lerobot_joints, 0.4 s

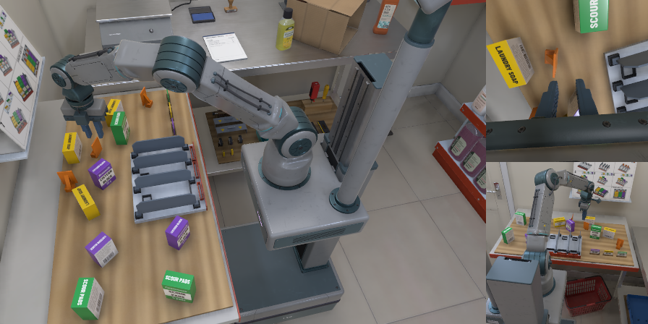R joints -5 44 -39 82 28 65 63, 614 -194 132, -1 0 -100, -98 21 1, 24. Torso joints 533. Base. Camera 379 640 918, -18 -62 -77, -97 23 4
{"j1.pos": -4.5, "j2.pos": 44.0, "j3.pos": -38.7, "j4.pos": 81.6, "j5.pos": 28.4, "j6.pos": 64.7, "j7.pos": 63.4, "grip.pos": 22, "t1.pos": 532.7, "forward.pos": 0.0, "left.pos": 0.0, "turn_left.pos": 0.0}

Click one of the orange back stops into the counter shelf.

{"j1.pos": -2.3, "j2.pos": 48.5, "j3.pos": -39.4, "j4.pos": 77.5, "j5.pos": 31.4, "j6.pos": 64.7, "j7.pos": 70.0, "grip.pos": 22, "t1.pos": 532.8, "forward.pos": 0.0, "left.pos": 0.0, "turn_left.pos": 0.0}
